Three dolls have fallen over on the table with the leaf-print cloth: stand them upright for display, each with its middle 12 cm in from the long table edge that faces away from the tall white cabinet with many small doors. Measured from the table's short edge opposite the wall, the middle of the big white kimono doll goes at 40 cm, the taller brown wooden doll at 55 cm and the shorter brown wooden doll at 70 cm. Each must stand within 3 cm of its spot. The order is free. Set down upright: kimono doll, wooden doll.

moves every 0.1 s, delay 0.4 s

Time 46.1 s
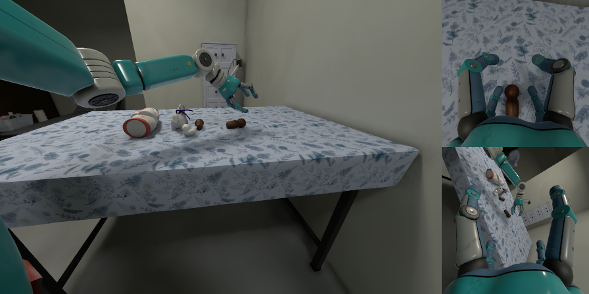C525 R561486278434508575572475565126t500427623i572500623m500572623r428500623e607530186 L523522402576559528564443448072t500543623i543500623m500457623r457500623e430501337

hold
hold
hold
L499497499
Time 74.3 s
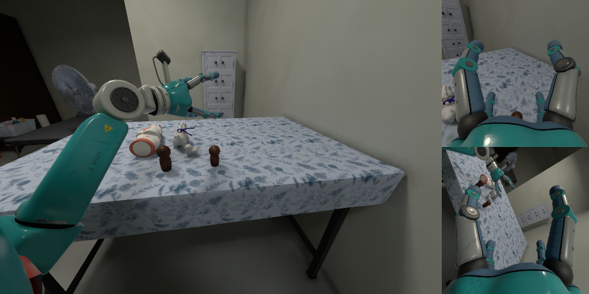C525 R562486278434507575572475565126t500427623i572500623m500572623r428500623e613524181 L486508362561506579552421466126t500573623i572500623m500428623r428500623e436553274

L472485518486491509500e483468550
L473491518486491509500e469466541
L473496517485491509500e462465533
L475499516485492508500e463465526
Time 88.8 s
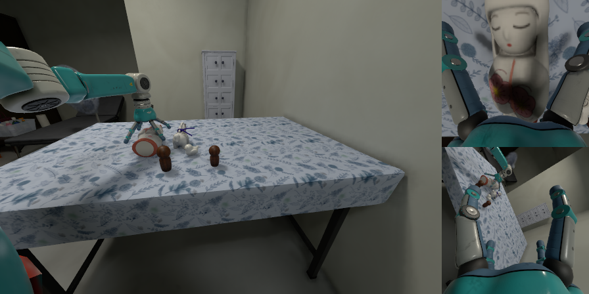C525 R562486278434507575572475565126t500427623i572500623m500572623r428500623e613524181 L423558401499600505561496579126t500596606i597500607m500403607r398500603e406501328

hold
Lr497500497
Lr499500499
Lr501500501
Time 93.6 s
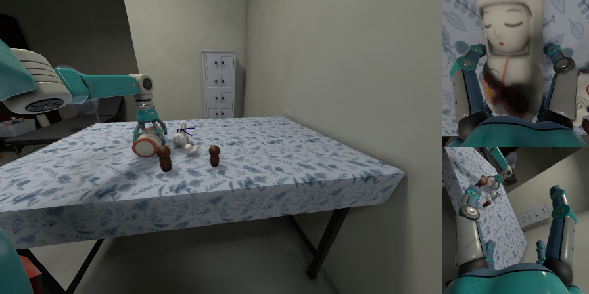C525 R562486278434507575572475565126t500427623i572500623m500572623r428500623e613524181 L425558401499600505559496581118t500561625i560500623m500429623r426500622e407502328

L500499499500500500500
Lr558501498
Li446501486r558501498
hold
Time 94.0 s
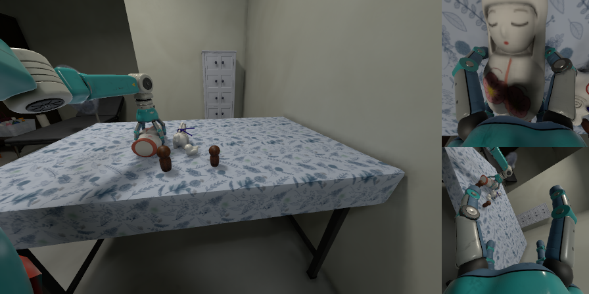C525 R562486278434507575572475565126t500427623i572500623m500572623r428500623e613524181 L425558401499600505559496581109t500558625i557500624m500436624r430500623e407502328

L499497500i446501486r558501498
L499493500i446501486r558502498
L499485499i446502486r558502498e499499500
L500477499i446502486m501549498r558502498e498495501
L500473499i446502486m501549498r557502498
L500471500i445502486m501549498r557502498
L500477500i445502486m501549498r557503498
Li445502486m501549498r557503498
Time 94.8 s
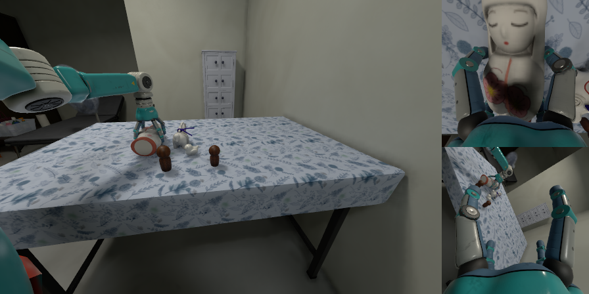C525 R562486278434508575572475565126t500427623i572500623m500572623r428500623e613523180 L425555401499600505559497581109t500558625i557500624m500436624r430500624e406501328

Li445503486m501549498r557503498
Li445503486m501549498r557503498
Li445503486m502549498r557504498
L500490498i445503486m502549498r557504498
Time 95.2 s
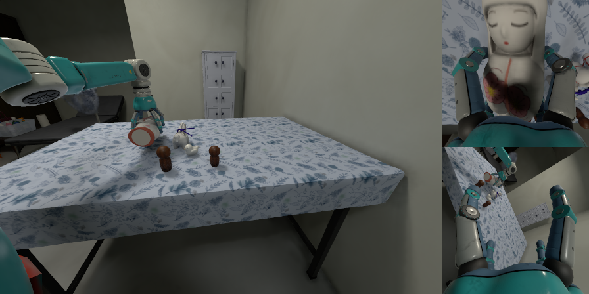C525 R562487278434507575572475565126t500427623i572500623m500572623r428500623e613524180 L425546401499600505559496581109t500558625i557500624m500436624r430500624e405498329

L499479496i445503486m502549498r557504498
L498467493501502501500i445504486m502549498r557504498
L498458490502505501500i445504486m502549498r557504498
L497454486506507500500i445504486m502549498r557505498e478487491
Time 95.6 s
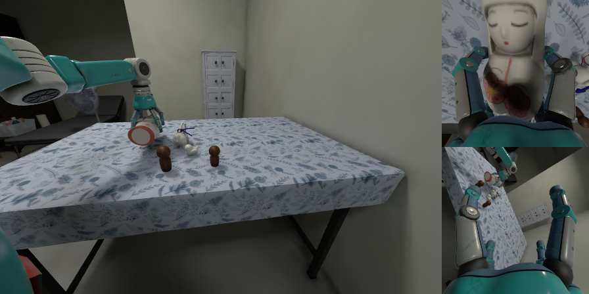C525 R562487278434508575572475565126t500427623i572500623m500572623r428500623e613524180 L425546401499600505559496581109t500558625i557500624m500436624r430500624e405497329

L497454481510508500500i445504486m502549498r557505498
L497459478513509501500i445504486m502549498r556505498
L497465478515510501500i445504486m502549499r556505499
L497473478515510499500i445504486m502549499r556505499
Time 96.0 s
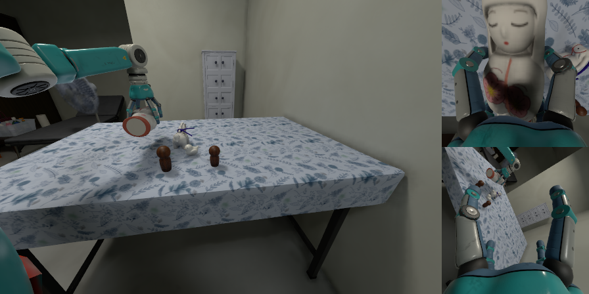C525 R562487278434508575572475565126t500427623i572500623m500572623r428500623e613524181 L424532398499600508562494578109t500558625i557500624m500436624r430500624e398492326

L497478478515510498500i445504486m502549499r556505499
L497482479515509498500i445505486m502549499r556505499
L497485479515509498500i445505486m503549499r556505499
L496488480515509498500i445505486m503549498r555506498
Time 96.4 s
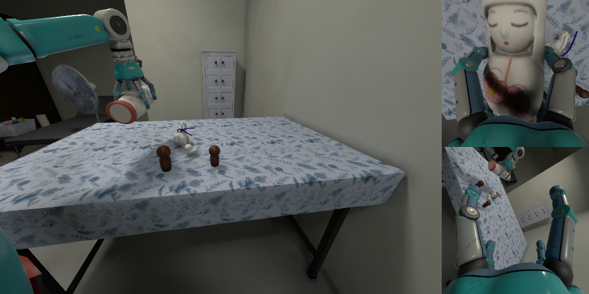C525 R562486278434507575572475565126t500427623i572500623m500572623r428500623e613524181 L423516390500596529573480566109t500558625i557500624m500436624r430500624e383487316

L496490480515509497500i445505487m503548499r555506499
L496492480515509496500i445505486m503548499r555506498
L496495480514509496500i445505486m503548499r555506499
L497497481514509495500i445505486m503548499r555506499
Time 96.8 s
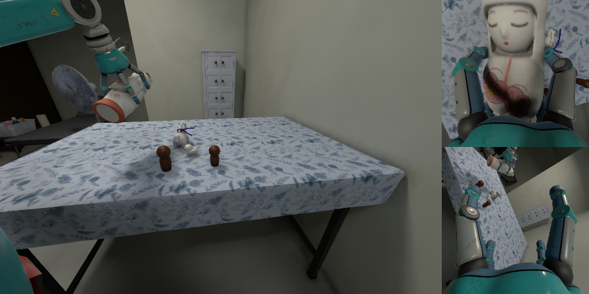C525 R562486278434507575572475565126t500427623i572500623m500572623r428500623e613524181 L422510382509587549580465548109t500558625i557500624m500436624r431500624e374493303

L497499481514509495500i445505486m503548499r554506499
L496501481514509494500i445505486m503548499r554506499
L496502480514509493500i445505486m503548499r554506499
L497504481514509493500i445505486m503548499r554506499
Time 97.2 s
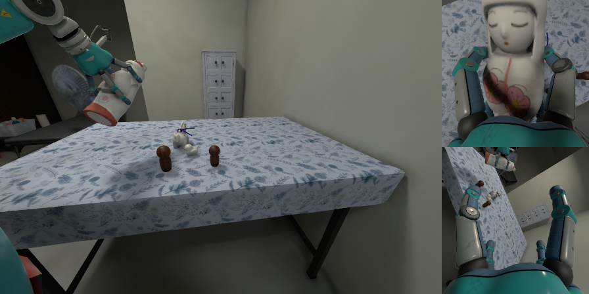C525 R562486278434507575572475565126t500427623i572500623m500572623r428500623e613524181 L421507373521573565583452527109t500558625i557500624m500436624r431500624e370507288

L497506481514509493500i445505486m503547499r554506499
L497508482514509492500i445506486m503547499r554507499
L497509482513510492500i445506486m503547499r554507499
L496511482513510492500i445506486m504547500r553507499
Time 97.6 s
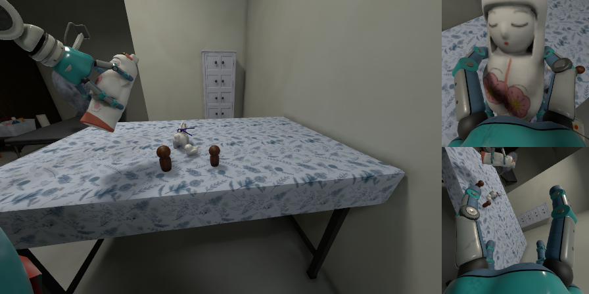C525 R562486278434508575572475565126t500427623i572500623m500572623r428500623e613524181 L420508366537555575581441504109t500558625i557500624m500436624r431500624e372520270

L496513483513509491500i445506486m504547499r553507499
L496517483512509490500i445506486m504547499r553507499
L497520484512509490500i445506486m504547499r553507499
L497522485512509490500i445506486m504547499r553507499
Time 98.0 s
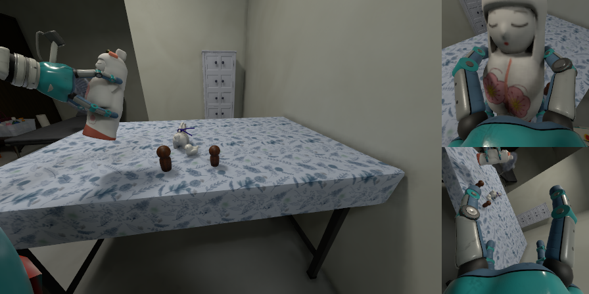C525 R562486278434508575572475565126t500427623i572500623m500572623r428500623e613524181 L419513358553534577572434480109t500558625i557500624m500436624r431500624e380530252

L497524486511508491500i445506486m504546499r553507499
L498523489509507492500i445506486m504546499r552507499
L499519492507505494500i445506487m504546500r552507500
L500512495504503497500i445506486m504546500r552508499
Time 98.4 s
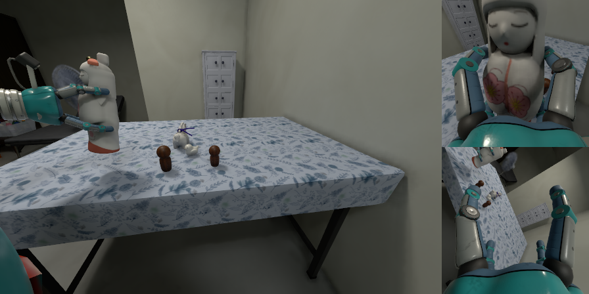C525 R562486278434508575572475565126t500427623i572500623m500572623r428500623e613524181 L418521351566511574558429459109t500558625i557500624m500436624r431500624e393539243

L500504498i445506486m504546500r552508500
Li445506486m504546500r552508499
Li445507486m504546500r552508499
Li445507486m504545500r552508499
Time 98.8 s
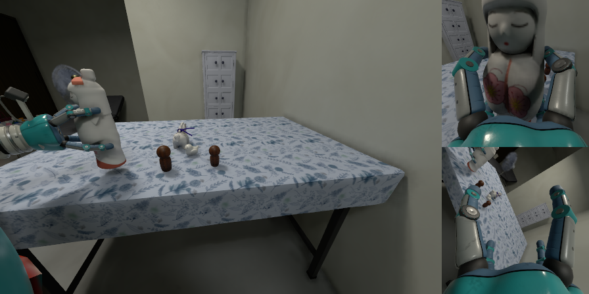C525 R562486278434508575572475565126t500427623i572500623m500572623r428500623e613524181 L417531346573495568546430446109t500558625i557500624m500436624r431500624e402544242

L500501500i445507486m505545500r551508500
L500507500i445507486m505545500r551508500
L500511500i445507486m505545500r551508500
L500513500i445507486m505545500r551508500
L500512500i445507486m505545500r551508500
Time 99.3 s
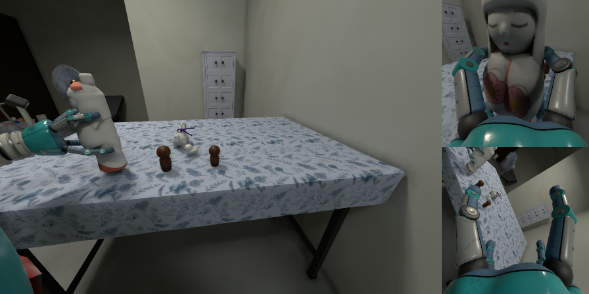C525 R562486278434508575572475565126t500427623i572500623m500572623r428500623e613524181 L417532346574495567545430445109t500558625i557500624m500435624r431500624e402544242

L501509500i445507486m505545500r550508500
L500506499i445507486m505545500r550509500
L500506500t501465496i445507486m505544500r550509500
Lt501464496i445507486m505544500r550509500
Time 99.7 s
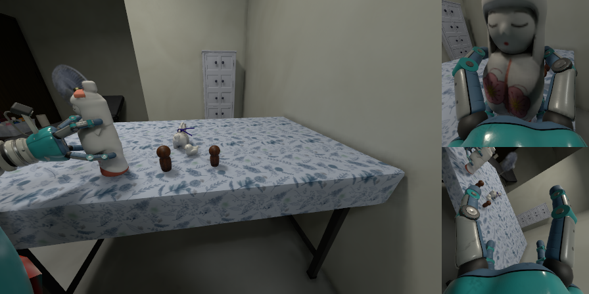C525 R562486278434508575572475565126t500427623i572500623m500572623r428500623e613524181 L417538346574495567545430445109t500558625i557500624m500435624r431500624e404545243

Li445507486m505544500r550509500
Lt501465496i445507486m505544500r549509500
Lt500482501i470503499m503522504r525503505
L500504499t500499500i500500501m500500501r500500501
L500503499t500501500i501500500m500499500r499500500
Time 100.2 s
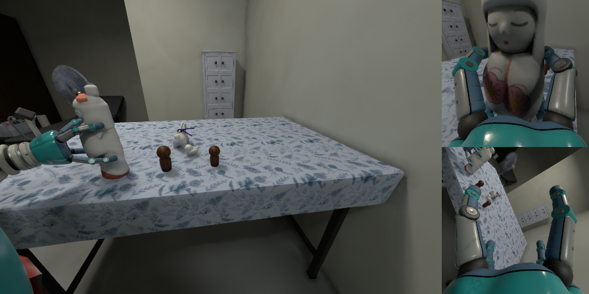C524 R562490283434507575572475565126t500427623i572500623m500572623r428500623e612527186 L417542352574495567545430445110t500558625i558500624m500435624r431500624e403549248

L500503500t500502500i502500500m500499501r498500500
Lt500503500i502500500m500499501r498500499
Lt500509500i511500500m500494499r493500496
Lt500518494i521500494m500484492r483500489
Lt500526486i525500488m500474483r472500479
L500499499500501500500t500522486i520500488m500480487r479500485
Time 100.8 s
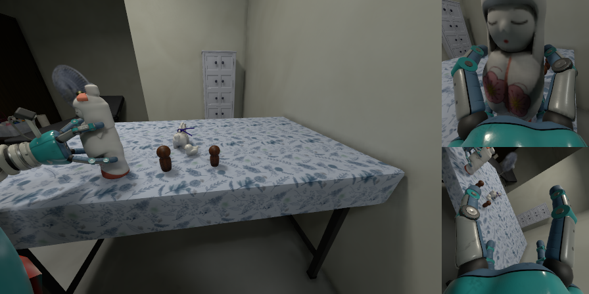C525 R562486278434507575572475565126t500427623i572500623m500572623r428500623e613524181 L417539346574495567545430445118t500562625i562500624m500430624r427500623e404545243

Lt500513490m500491493r492500493
Lt500504496r502500502
Lr505500504
Li501500499
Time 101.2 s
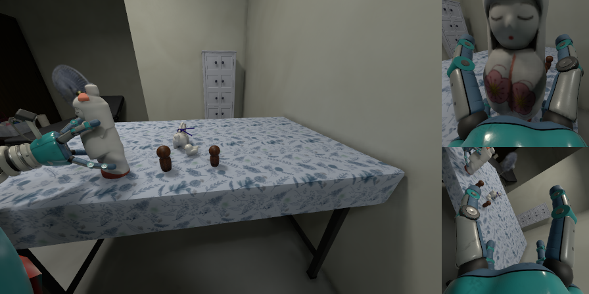C525 R562486278434507575572475565126t500427623i572500623m500572623r428500623e613524181 L417539346574495567545430445126t500587614i586500615m500409612r404500608e404546243

hold
hold
Lr501500500
hold
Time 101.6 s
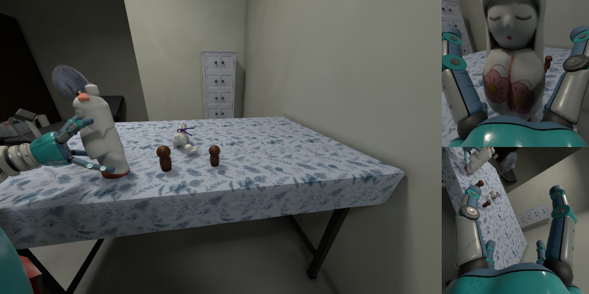C525 R562486278434507575572475565126t500427623i572500623m500572623r428500623e613524181 L417539346574495567545430445126t500591610i591500611m500408611r407500610e404545243

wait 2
L494499495
L487498489
L480497482
L475494478
L473485475
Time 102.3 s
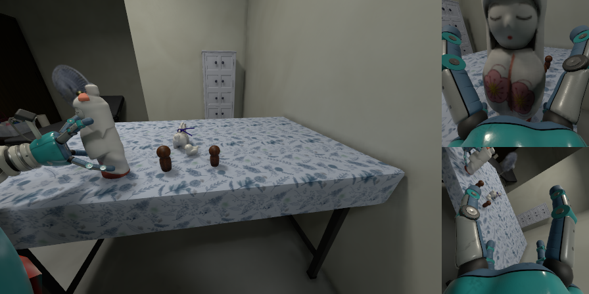C525 R562486278434507575572475565126t500427623i572500623m500572623r428500623e613524181 L417539345574495567545430445126t500591610i592500611m500408611r409500611e403545242

L474475476
L483469483499500502500
L491467491496500504500
L495469495493500507500
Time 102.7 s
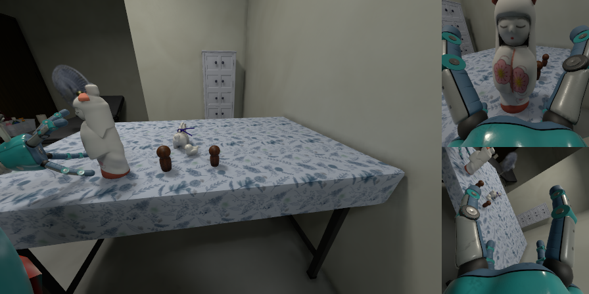C525 R562486278434507575572475565126t500427623i572500623m500572623r428500623e613524181 L406536336574495567545430445126t500591610i592500611m500408611r409500611e400542236

L495471495491500510500
L495473495490500511500
L495474495490500511500
L496478495492500509500
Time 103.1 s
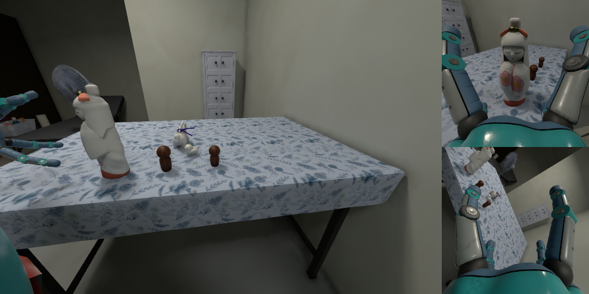C525 R562486278434507575572475565126t500427623i572500623m500572623r428500623e613524181 L401523331574504567549429449126t500591610i592500611m500408611r409500611e391534231

L496482496494500507500
L497489498
L499496499499500501500
hold
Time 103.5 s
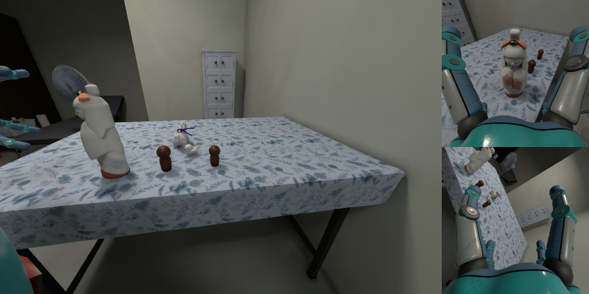C525 R562486278434507575572475565126t500427623i572500623m500572623r428500623e613524181 L399513329572525565560432459126t500591610i592500611m500408611r409500611e379521228

L500499500
hold
hold
hold
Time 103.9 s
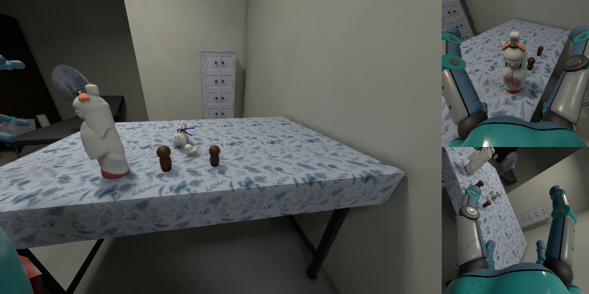C525 R562486278434507575572475565126t500427623i572500623m500572623r428500623e613524181 L398510329571529564563433461126t500591610i592500611m500408611r409500611e377518228

hold
hold
hold
hold
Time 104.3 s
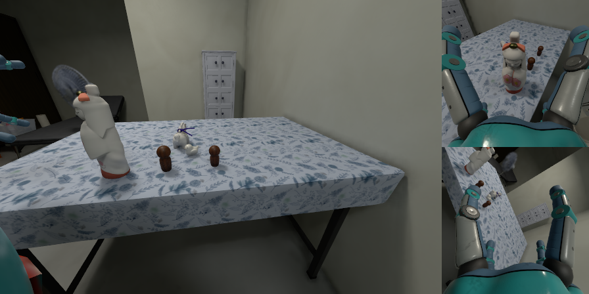C525 R562486278434507575572475565126t500427623i572500623m500572623r428500623e613524181 L398510329571529564563433461126t500591610i592500611m500408611r409500611e377518228

hold
hold
hold
hold
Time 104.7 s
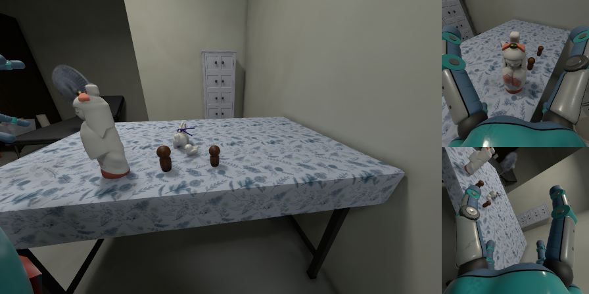C525 R562486278434507575572475565126t500427623i572500623m500572623r428500623e613524181 L398510329571529564563433461126t500591610i592500611m500408611r409500611e377518228

done
